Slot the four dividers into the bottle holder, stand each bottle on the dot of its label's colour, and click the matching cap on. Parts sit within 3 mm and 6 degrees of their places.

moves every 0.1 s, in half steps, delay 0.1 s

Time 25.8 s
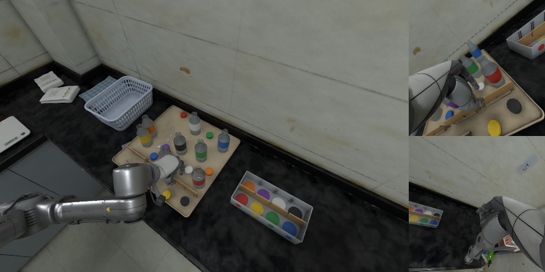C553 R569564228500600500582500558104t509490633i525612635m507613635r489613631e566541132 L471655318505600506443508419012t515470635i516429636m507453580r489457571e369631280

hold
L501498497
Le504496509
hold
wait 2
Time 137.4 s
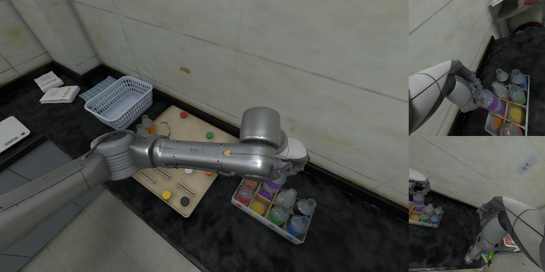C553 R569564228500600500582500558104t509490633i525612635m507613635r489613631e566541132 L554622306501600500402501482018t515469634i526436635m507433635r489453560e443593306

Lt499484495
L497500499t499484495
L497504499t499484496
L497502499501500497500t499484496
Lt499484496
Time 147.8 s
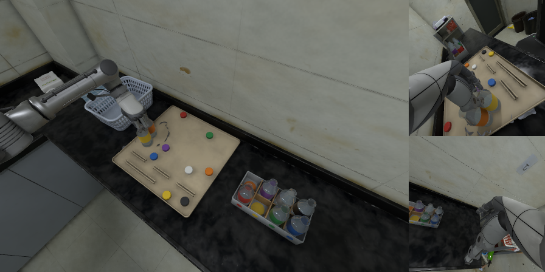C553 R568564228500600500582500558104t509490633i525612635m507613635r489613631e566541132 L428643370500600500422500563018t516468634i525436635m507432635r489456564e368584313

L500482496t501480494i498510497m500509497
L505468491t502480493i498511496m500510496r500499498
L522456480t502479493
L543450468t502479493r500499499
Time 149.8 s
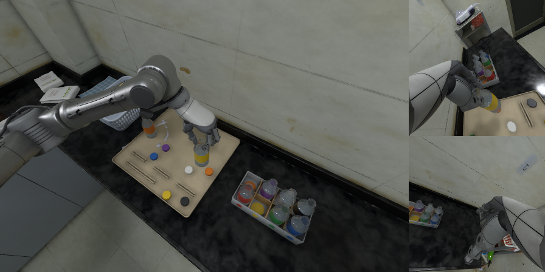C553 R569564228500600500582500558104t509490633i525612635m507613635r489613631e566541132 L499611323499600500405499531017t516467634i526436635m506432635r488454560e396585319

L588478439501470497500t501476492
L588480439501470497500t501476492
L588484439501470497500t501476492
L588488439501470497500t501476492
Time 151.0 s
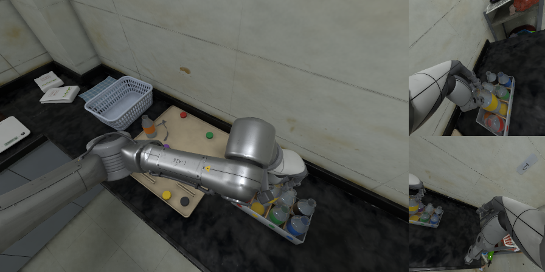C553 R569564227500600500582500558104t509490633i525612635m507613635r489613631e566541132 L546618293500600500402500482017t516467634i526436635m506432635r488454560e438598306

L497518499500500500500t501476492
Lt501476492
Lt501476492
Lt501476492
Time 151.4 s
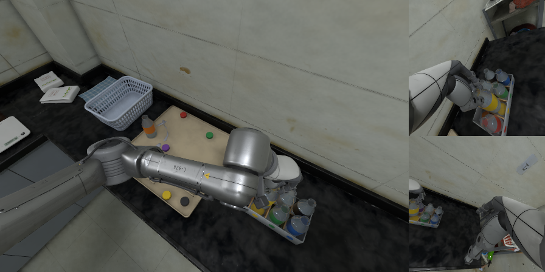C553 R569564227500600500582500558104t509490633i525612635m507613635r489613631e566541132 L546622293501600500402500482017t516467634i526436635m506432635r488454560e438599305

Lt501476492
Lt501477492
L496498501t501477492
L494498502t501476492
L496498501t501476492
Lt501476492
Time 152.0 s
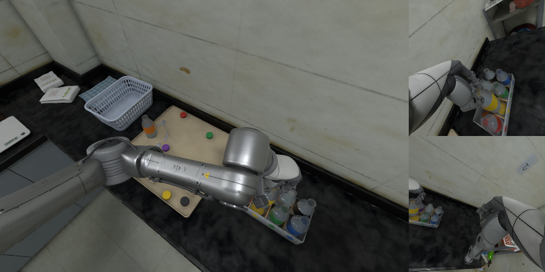C553 R569564228500600500582500558104t509490633i525612635m507613635r489613631e566541132 L545622294501600500402501482017t516467634i526436635m506432635r488454560e437599305

Lt501476492
Lt501476492
L497504497501500497500t501476492
L496514495500500494500t500477492
L494528496t500477492
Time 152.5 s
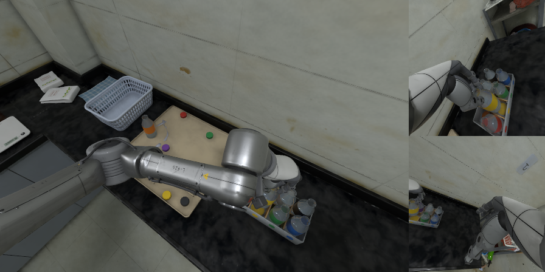C553 R569564228500600500582500558104t509490633i525612635m507613635r489613631e566541132 L545623293503600500402503482017t516468634i526436635m506432635r488454560e436601305

L495538498t500476492
L497542499t500476492
L499544498t500476492
L499542498t500477492
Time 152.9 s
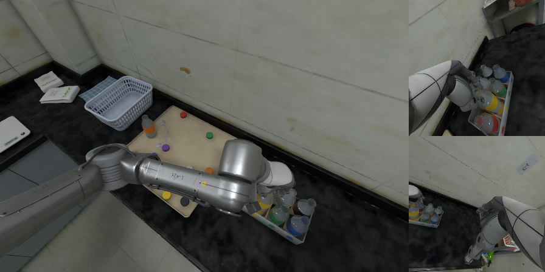C553 R569564228500600500582500558104t509490633i525612635m507613635r489613631e566541132 L545632293503600499402503482017t516467634i526436635m506432635r488454560e434605303

L497544499t500477492
L497542499t500476492
L498538501t500476492
L498532501t500477492
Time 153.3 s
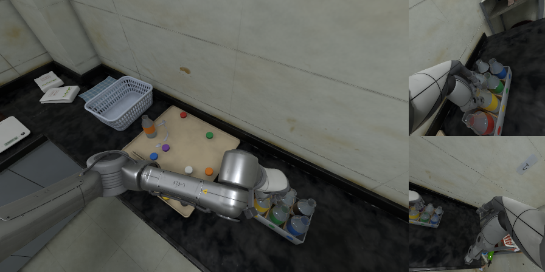C553 R569564228500600500582500558104t509490633i525612635m507613635r489613631e566541132 L545642293503600499402503482017t516467634i526436635m506432635r488454560e432610300

L497522499t500477492
L499510498t500477492
Lt500476492
L497500499t500476492
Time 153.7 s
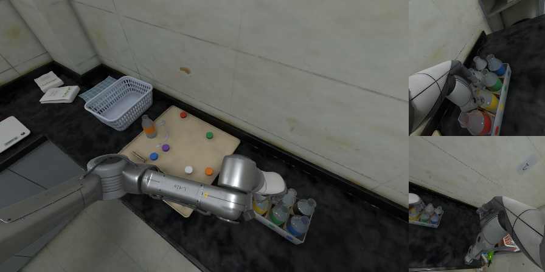C553 R569564228500600500582500558104t509490633i525612635m507613635r489613631e566541132 L545645293503600499402503482017t516467634i526436635m506432635r488454560e432611300

Lt500477492
Lt500478492
Lt500489497i499506498m500506498
L497500499t500500501i500499500m500500501
Lt500501500m500499500
Li500499500
Lt500500499i500499500m500499499
Lt500501500i500498500m500498500
Lt499504500i500494500m500495500r500501501
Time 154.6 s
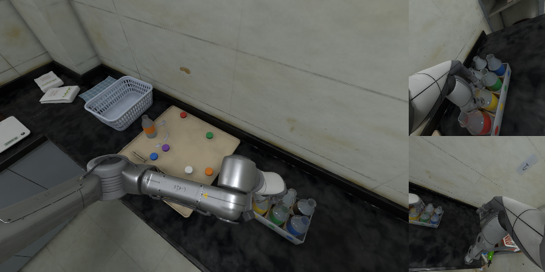C553 R569564228500600500582500558104t509490633i525612635m507613635r489613631e566541132 L545645293503600499402503482022t515470634i526434636m506430635r488454560e432611299

Lt499508500i500489500m500491500r500502505
Lt498510500i499487500m500490500r501501506
Lt498510500i499488500m500490500r501501506
L499488498t499506500r500501506
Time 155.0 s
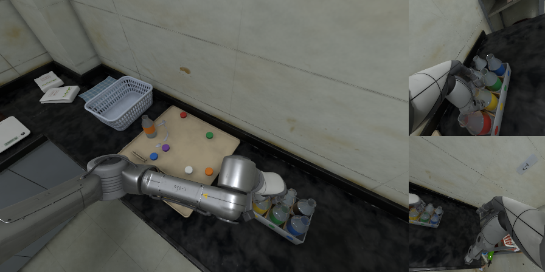C553 R569564228500600500582500558104t509490633i525612635m507613635r489613631e566541132 L545645293503600499402503482043t514479634i526421636m506419635r489455565e432611299

L499474498m500498500
L488460509500498500500r500500503
L472450522500494500500
L450450537500488500500
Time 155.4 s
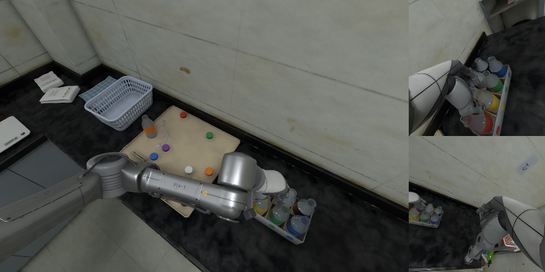C553 R569564228500600500582500558104t509490633i525612635m507613635r489613631e566541132 L544639294503600500402503481051t513483634i525416636m506416635r489456571e430609302

L430460551500480500500
L418472565501474502500
L413480569501472502500
L412486567499470503500e429488522
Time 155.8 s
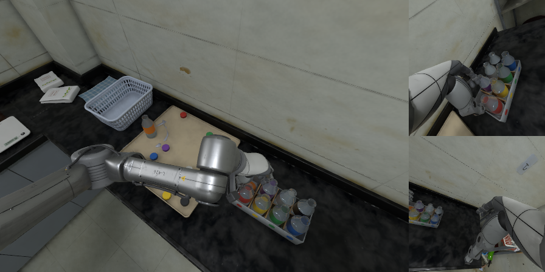C553 R569564228500600500582500558104t509490633i525612635m507613635r489613631e566541132 L529632306503600500406503466051t513484634i525416636m506416635r489456571e416607307

L412488567499470503500
L413490569499468503500
L413492569501468502500
L412492567501468504500
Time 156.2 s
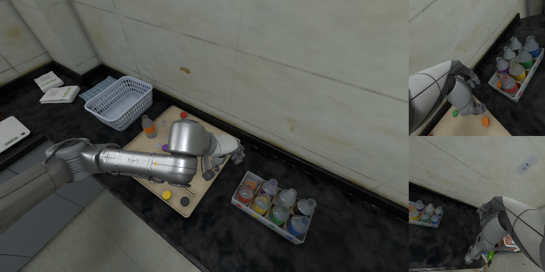C553 R569564228500600500582500558104t509490633i525612635m507613635r489613631e566541132 L510630321503600500416502445051t513484634i525416636m506416635r489456571e400605310

L412494567500470504500
L412494567499472503500
L413494569501472502500
L414496566501474502500
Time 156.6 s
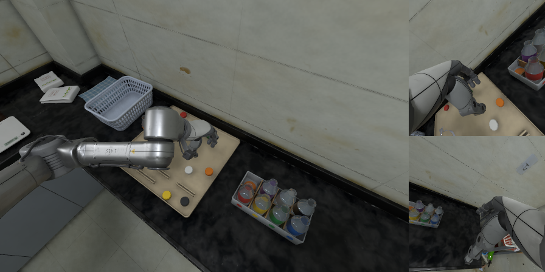C553 R569564228500600500582500558104t509490633i525612635m507613635r489613631e566541132 L491628336501600500430501428051t513484634i525416636m506416635r489456571e385602310

L414496566501476502500
L414496566501480502500
L414496566501482502500e441470498
L414496566501484502500
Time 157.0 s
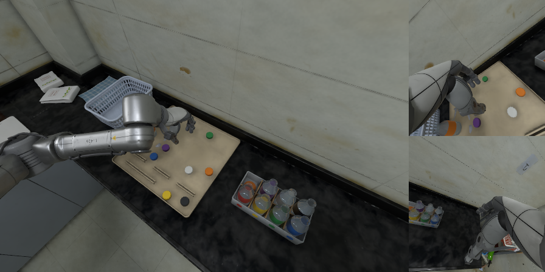C553 R569564228500600500582500558104t509490633i525612635m507613635r489613631e566541132 L473628350501600500443500418051t513484634i525416636m506416635r489456571e371597309

L414496564501488502500
L414498564500490500500
L414498566500490500500
L414498566501492502500
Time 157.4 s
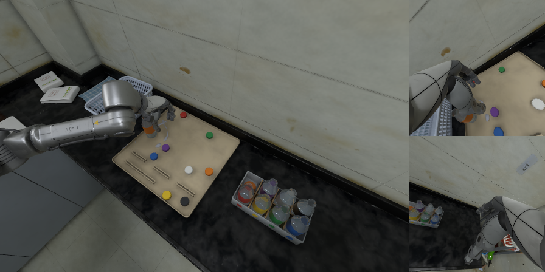C553 R568564228500600500582500558104t509490633i525612635m507613635r489613631e566541132 L454628365501600499451500413051t513484634i525416636m506416635r489456571e359591307

L415500564
L422502559503496501500
L434504550
L450506537
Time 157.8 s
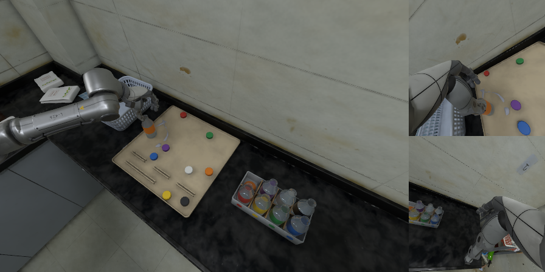C553 R568564228500600500582500558104t509490633i525612635m507613635r489613631e566541132 L437629379500600500454500411051t513484634i525416636m506416635r489456571e352586305

L466510522
L483506511
L494502502
L499498496
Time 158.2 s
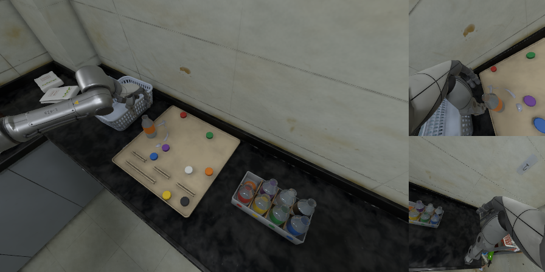C553 R568564228500600500582500558104t509490633i525612635m507613635r489613631e566541132 L431631384500600500454500411051t513484634i525416636m506416635r489456571e350586304

hold
hold
hold
hold
L502496495
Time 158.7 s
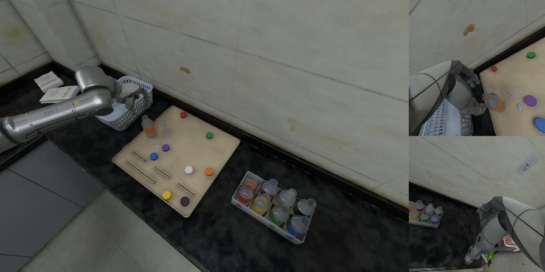C553 R568564228500600500582500558104t509490633i525612635m507613635r489613631e566541132 L431631384500600500454500411051t513484634i525416636m506416635r489456571e350586304

hold
hold
L499500498t500499500i500501500
L499510498t501496500i500504500m500504500
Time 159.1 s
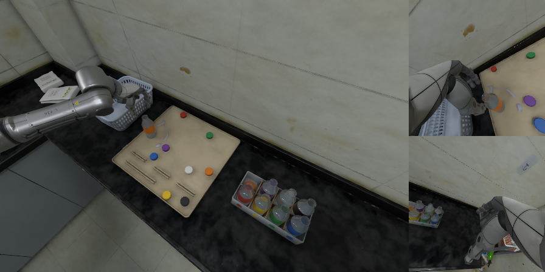C553 R568564228500600500582500558104t509490633i525612635m507613635r489613631e566541132 L431631383500600500454500411051t513483634i525416636m506416635r489456571e350586304

L501524497t501495500i500505500m500505500
L501540497t501495500i500506500m500505500
L502548499t501496500i500506500m500505500
L499540498t501496500i500506500m500505500
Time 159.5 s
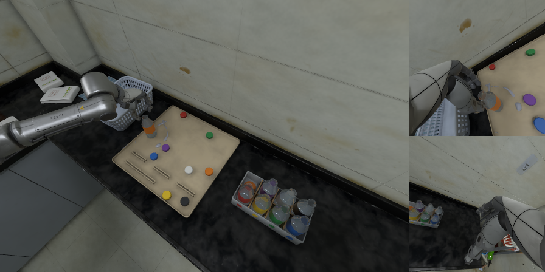C553 R569564228500600500582500558104t509490633i525612635m507613635r489613631e566541132 L431641384500600500454500411037t514477634i525424636m506423635r489456571e352591303

L499526496t501496500i500506500m500505500
L499512496t501496500i500506500m501505500
Lt501496500i500506500m501505500
Lt501496500i500506500m500505500
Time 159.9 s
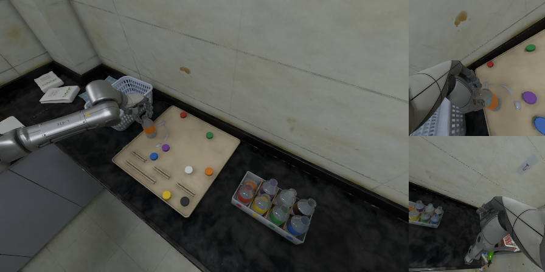C553 R568564228500600500582500558104t509490633i525612635m507613635r489613631e566541132 L431643384500600500454500411027t515473634i525431636m507429635r489456571e352593302

Lt501496500i500506500m500505500
Lt501496500i500507499m500505500
Lt500501500i500501499m500505500
Lt501494499i499504499m500502499
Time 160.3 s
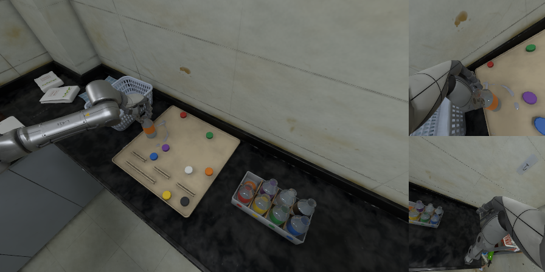C553 R569564228500600500582500558104t509490633i525612635m507613635r489613631e566541132 L431643384500600500454500411021t515472635i526435636m507434636r489456571e352593302

Lt502483495i499508497m499505497r500500498
Lt502478494i499510497m499506496r500500497
Lt502481495m500507497r500500497
Lt502482495i498510497m500508497r500500497
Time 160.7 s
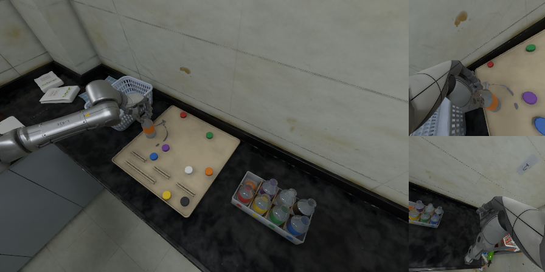C553 R568564228500600500582500558104t509490633i525612635m507613635r489613631e566541132 L431643384500600500454500411018t515469634i527436636m507433635r489456568e352593302

Lt501482495r500500497
Lt501482495r500500497
Lt501482495r500499497
Lt502482495r500499497
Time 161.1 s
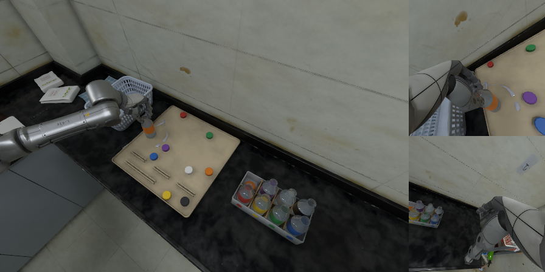C553 R568564228500600500582500558104t509490633i525612635m507613635r489613631e566541132 L431643384500600500454500411018t515470634i527436636m507434635r489456564e352593302

Lt502482495r500499497
L501490497t502482495r500499497
L503478497t502482495
L513462489500502500500t502482495r500499499
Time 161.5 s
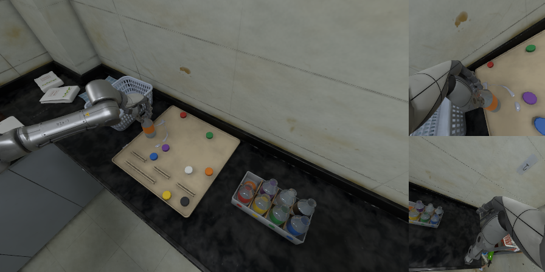C553 R568564228500600500582500558104t509490633i525612635m507613635r489613631e566541132 L432642384500600500454500411018t515470634i527436636m507434635r489454561e352592303

L530452477500504500500t502482495
L551450465500508500500t502482495
L570456453500512500500t502481494i497511496m500509496
L582462446497516499500t502478494i497512496m499510496
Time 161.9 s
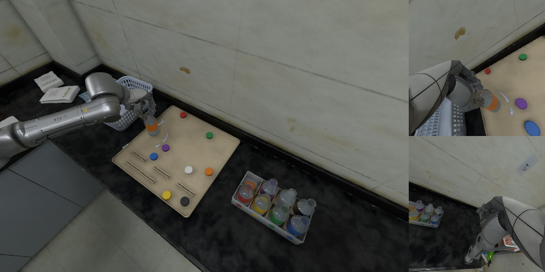C553 R568564228500600500582500558104t509490633i525612635m507613635r489613631e566541132 L442632377500600501449500414018t515470634i526436636m507434635r489454560e355590305

L587468442497518499500t502476492i497514495m499511495
L589472441500520500500t502474492m499512495
L587476442500522500500t502475491
L587480442499524498500t502475491
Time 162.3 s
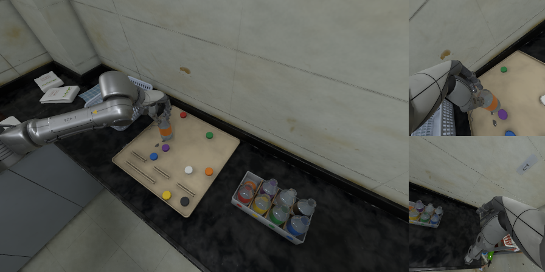C553 R569564228500600500582500558104t509490633i525612635m507613635r489613631e566541132 L461627365499600500437500422018t515469634i526436636m506434635r489454560e365591310

L589482441499524498500t502475491m500511495
L589482441499526498500t502475492
L590482441499528498500t502479493i497513495m500510496
L588484439499526498500t502476492i497514495m500511495
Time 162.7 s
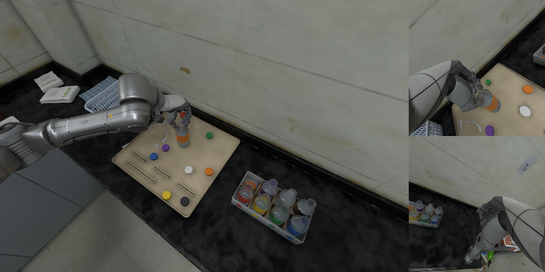C553 R569564228500600500582500558104t509490633i525612635m507613635r489613631e566541132 L481623353500600500423500436018t515469634i526436636m507434635r489454560e378593313

L588486439499526498500t502475492
L589486441499526498500t502478493i497513495m500510496
L589486441500526500500t502476492i497514495m499511495
L589486441500526500500t502475491
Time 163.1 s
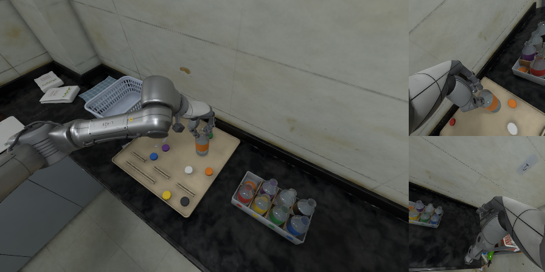C553 R569564228500600500582500558104t509490633i525612635m507613635r489613631e566541132 L500621341500600500412500452018t515469634i526436636m507434635r489454560e394594315

L589486441499526498500t502478493i498513495m499510496
L588488439499524498500t502476492i497514494m500511495
L588490439499522498500t502475492
L589492441501520497500t502475492i497514495
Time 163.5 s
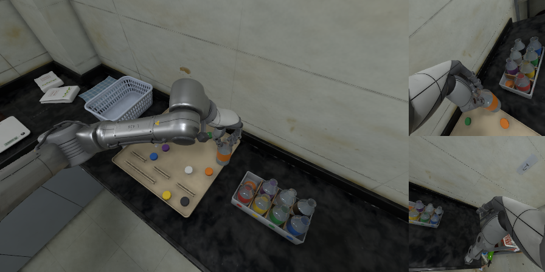C553 R569564228500600500582500558104t509490633i525612635m507613635r489613631e566541132 L520619329500600499405499469018t515469634i526436636m507434635r489454560e411595315

L589494441501518497500t502475492
L582496446499516498500t502475492
L570502453499512498500t502475492
L549508466499508498500t502475492
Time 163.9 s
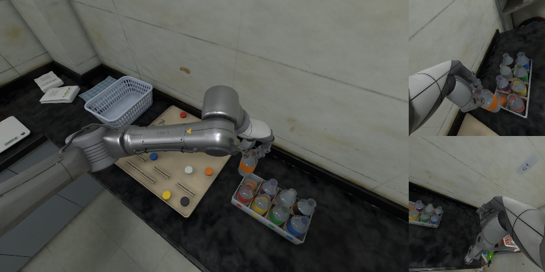C553 R569564228500600500582500558104t509490633i525612635m507613635r489613631e566541132 L538619318500600499402500480018t515469634i526436636m507434635r489454560e428595311

L525514482t502475492
L508514493t501478493i497513495m499510496
L500508496t501482495i497511496m499508497
Lt501482495
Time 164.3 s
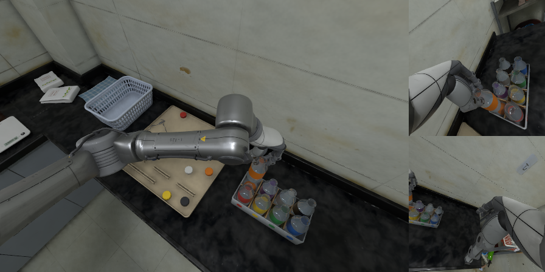C553 R569564228500600500582500558104t509490633i525612635m507613635r489613631e566541132 L542622315500600499402500482018t515469634i526436636m506434635r489454560e432596309

L497498499502500499500t501482495
Lt501482495
Lt501482495
Lt501482495
Lt501481495
L496498500t501481495
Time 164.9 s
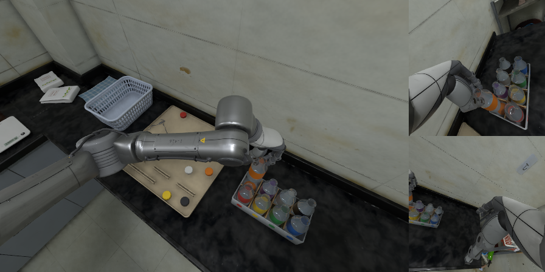C553 R569564228500600500582500558104t509490633i525612635m507613635r489613631e566541132 L542622315500600500402500482018t515470634i525436636m506434635r489454560e431596309

Lt500481495
Lt500482495
Lt500482495
Lt500481495
Lt500481495
L500500500497500499500t500481495
L502502499496500500500t500481494
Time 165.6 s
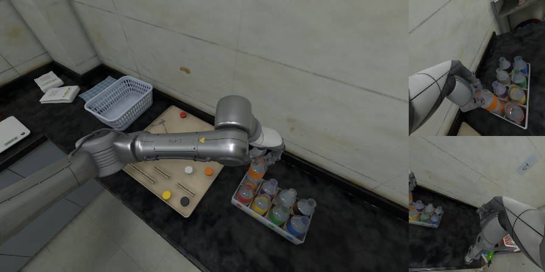C553 R569564228500600500582500558104t509490633i525612635m507613635r489613631e566541132 L542622315501600499402500482018t515470634i525436636m506434635r489454560e431596309

Lt500481494
Lt500481494
Lt500482494
Lt500482495
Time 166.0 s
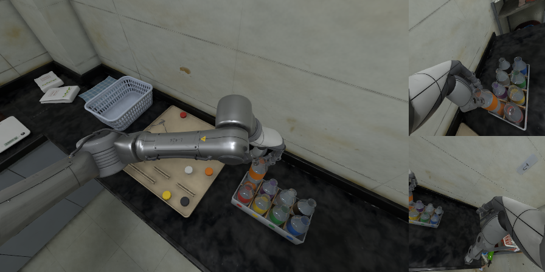C553 R569564228500600500582500558104t509490633i525612635m507613635r489613631e566541132 L542622315501600498402500482018t515470634i525436636m506434635r489454560e432596309

L497500499t499483495i498510497m501507497
L496506501t499484495m501506497
L496516501t499485496i499509497
L496528501499500498500t499486496m500505498
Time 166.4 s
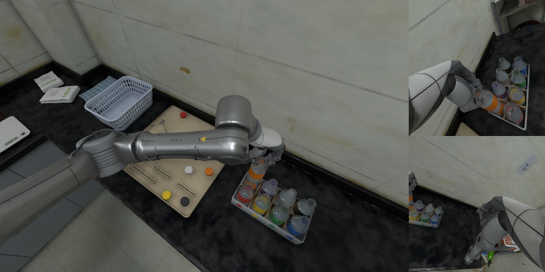C553 R569564228500600500582500558104t509490633i525612635m507613635r489613631e566541132 L542624316500600498402500482019t515470634i526436636m507434635r489454560e431597309

L498538501t499486496
L497542499t499486496i498508497
L499542498t499486496
L499542498t499487497
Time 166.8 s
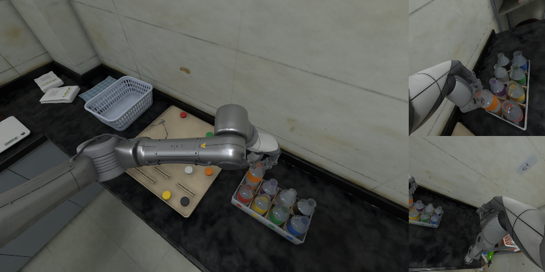C553 R569564228500600500582500558104t509490633i525612635m507613635r489613631e566541132 L542632316501600497402501482019t515470634i526436636m508434635r489454560e430601307

L499544496t499487497
L498542494t499487497
L499536496t499487497i498507498
L497526499t499487496
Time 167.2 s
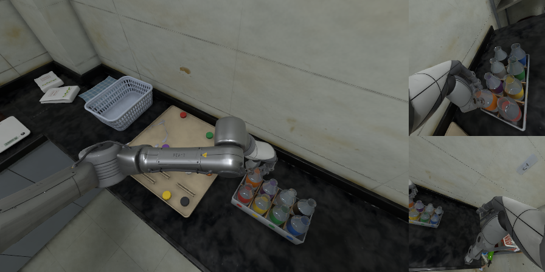C553 R569564228500600500582500558104t509490633i525612635m507613635r489613631e566541132 L542641315501600497402501482019t515470634i526436636m507434635r489454560e429606305

L499518496t499487497
Lt499487496
L497500499t499487496
Lt499485496i499509497
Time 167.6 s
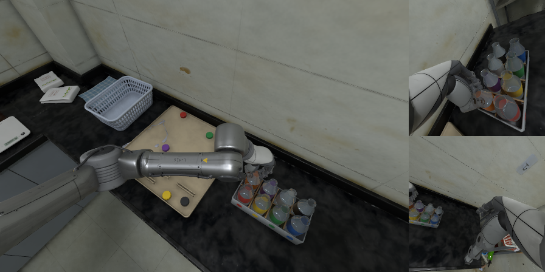C553 R569564228500600500582500558104t509490633i525612635m507613635r489613631e566541132 L542645315501600497402501482019t515470634i526436636m507434635r489454560e429607304

Lt499487497i499508497
Lt499490498i499506498m500503499
L499500498t500497500i499501500m500501500
Lt500500499i499499500m500499500
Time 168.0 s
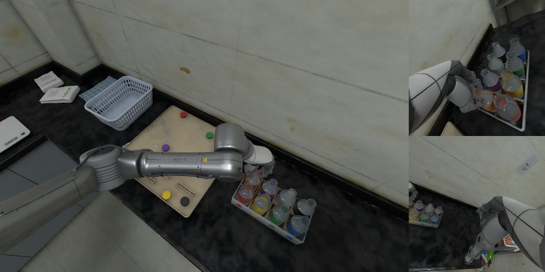C553 R569564228500600500582500558104t509490633i525612635m507613635r489613631e566541132 L542645315501600497402501482019t515471634i526436636m508434635r489454560e429607304

Lt500500499
Lt500500499i500499500m500499500
L497498499t500501500i500499500m500499500
Lt500503500i500496500m500497500
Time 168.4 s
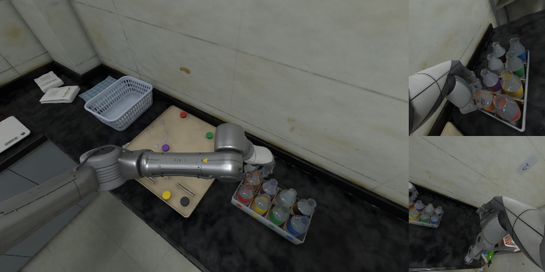C553 R569564228500600500582500558104t509490633i525612635m507613635r489613631e566541132 L542645315501600497402501482023t515472633i526434636m508432635r489454560e429607304

Lt499507501i500492500m500492500r500501503
Lt499508501i500487500m500490500r500502506
Lt498509500i500486500m499489500r500503507
L499494498t498510500i500488500m499489500r500501506
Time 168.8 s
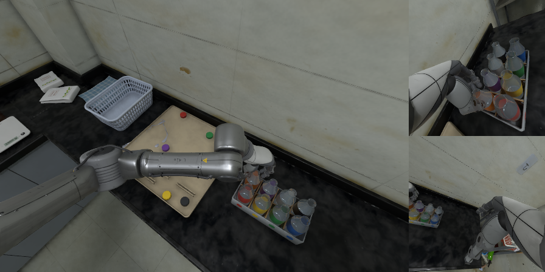C553 R569564228500600500582500558104t509490633i525612635m507613635r489613631e566541132 L542645315501600497402501482040t514480634i526423636m508423635r489456565e429607304

L499482498i500492500m500491500r500500505e507486508
L496468500t499504500m500495500r500500503
L484452502t500500499
L467444509t500498500
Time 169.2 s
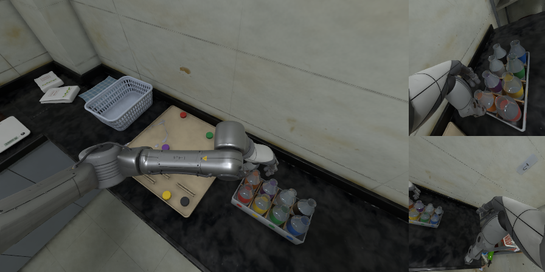C553 R569564228500600500582500558104t509490633i525612635m507613635r489613631e566541132 L541641315501600497402501482059t512488634i526413636m507412635r489456571e428604306

L436460519501498502500
L409488525
L398512530500496500500
L398524530500496500500
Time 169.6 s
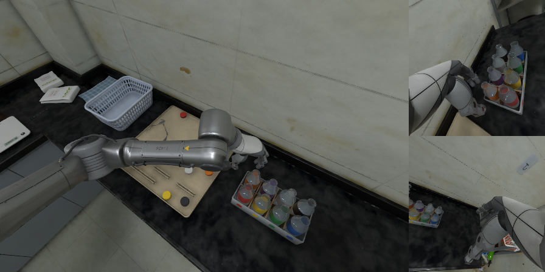C553 R569564228500600500582500558104t509490633i525612635m507613635r489613631e566541132 L524635320501600498402501480057t513486634i526413636m507412635r489457571e412603311

L398534530501494502500
L401538526
L403542526501496502500
L403542527501494502500
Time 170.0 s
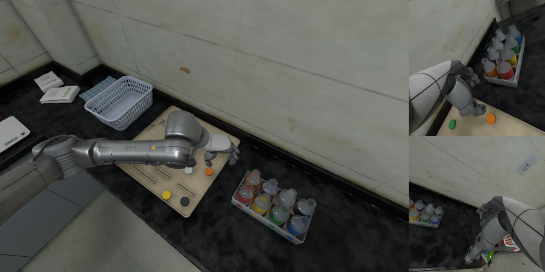C553 R569564228500600500582500558104t509490633i525612635m507613635r489613631e566541132 L505642326501600499403501477057t513486634i526413636m507412635r489457571e390604310

L405544527
L409546525501496502500
L424546519
L441544515501498502500
